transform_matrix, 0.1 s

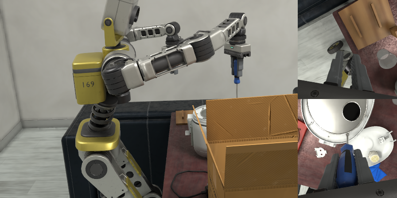R 513 28 321, -1 -2 -100, -41 91 -2, 24. L 291 391 243, -1 0 -100, 69 -73 0, 15. Base. Camera 128 -1618 817, 1 94 -33, 100 -4 -7
right matrix: -0.910 -0.413 -0.013 0.513 -0.413 0.910 -0.023 0.028 0.021 -0.016 -1.000 0.321; gripper: 0.024
left matrix: 0.726 0.688 -0.007 0.291 0.688 -0.726 -0.001 0.391 -0.006 -0.004 -1.000 0.243; gripper: 0.015
base: 0.000 0.000 0.000

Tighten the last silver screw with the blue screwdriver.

right matrix: -0.587 -0.809 -0.007 0.514 -0.809 0.588 -0.011 0.026 0.013 0.000 -1.000 0.321; gripper: 0.000
left matrix: 0.726 0.688 -0.007 0.290 0.688 -0.726 -0.001 0.391 -0.006 -0.004 -1.000 0.243
